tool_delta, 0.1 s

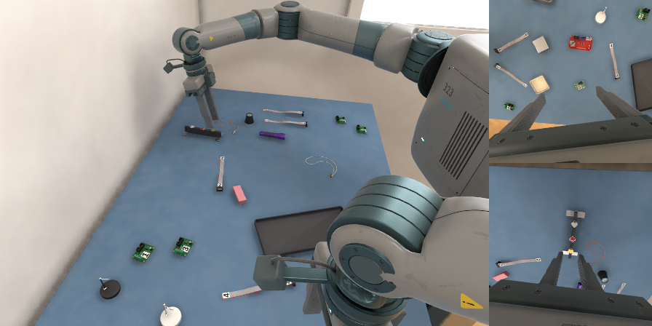R -95 573 900, 23 97 -7, 27 0 96, 38. L 111 451 149, 0 100 0, -7 0 100, 128. Base. Camera 639, 1 64 77, 100 -2 0

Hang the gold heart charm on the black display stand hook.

R506500528500492502497 L500500500500500500500 B500500500
